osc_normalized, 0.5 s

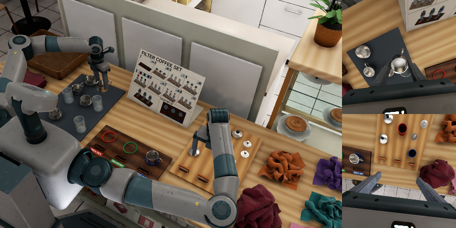R 428 -522 237, 0 0 -100, 0 -100 0, 128. L 664 209 150, 1 0 -100, -26 -97 -1, 59. Base. Camera -382 -718 1381, 61 29 -73, 46 -89 3

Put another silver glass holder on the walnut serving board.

[0.000, -0.002, -0.001, 0.000, 0.000, 0.000, -1.00, -0.405, -0.584, 0.027, -0.001, 0.005, -0.443, 0.13, 0.000, 0.000, 0.000]
